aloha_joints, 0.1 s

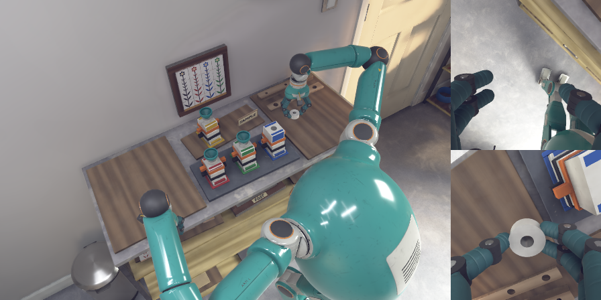R joints 129 101 -74 129 118 -98 16, 366 -285 153, 0 0 -100, 73 68 0, 29, tips 0 -24 145, 12 23 147, -12 23 147. L joints 112 121 -60 120 -62 104 -42, 339 416 181, 0 0 -100, 28 -96 0, 70, tips 0 45 145, 12 -43 147, -12 -43 147. Torso joints 375. Base. Camera -110 590 1117, 46 -45 -77, -76 -64 -8
[1.960, 2.115, -1.053, 2.097, -1.075, 1.817, -0.736, 0.56, 0.000, 0.045, 0.145, 0.012, -0.043, 0.147, -0.012, -0.043, 0.147, 2.248, 1.758, -1.294, 2.250, 2.060, -1.709, 0.285, 0.23, 0.000, -0.024, 0.145, 0.012, 0.023, 0.147, -0.012, 0.023, 0.147, 0.375, 0.000, 0.000, 0.000]

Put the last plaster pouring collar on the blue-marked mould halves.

[1.960, 2.115, -1.055, 2.097, -1.075, 1.816, -0.737, 0.56, 0.000, 0.046, 0.145, 0.012, -0.043, 0.147, -0.012, -0.043, 0.147, 2.291, 1.595, -1.261, 2.190, 2.097, -1.732, 0.415, 0.11, 0.000, -0.009, 0.140, 0.012, 0.010, 0.143, -0.012, 0.010, 0.144, 0.375, 0.000, 0.000, 0.000]
